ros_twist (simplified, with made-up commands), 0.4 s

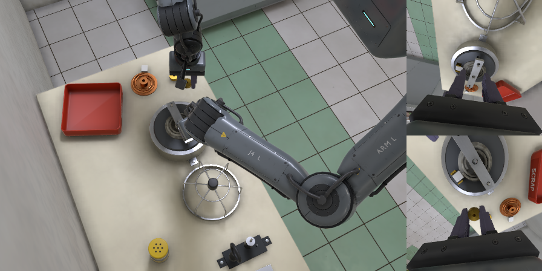R 373 -176 133, 0 0 -100, 92 -40 0, 25. L 423 -30 146, 3 -34 -94, 100 10 -1, 39. Base. Camera 642 432 1219, -20 -37 -91, -91 41 4

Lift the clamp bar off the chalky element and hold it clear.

right_twist: {linear: {x: -0.042, y: -0.100, z: -0.074}, angular: {x: 0.00, y: 0.00, z: -1.74}}
right_gripper: {position: 0.000}
left_twist: {linear: {x: 0.024, y: -0.124, z: -0.099}, angular: {x: -0.02, y: -0.01, z: -0.18}}
left_gripper: {position: 0.039}
cmd_vel: {linear: {x: 0.000, y: 0.000}, angular: {z: 0.000}}
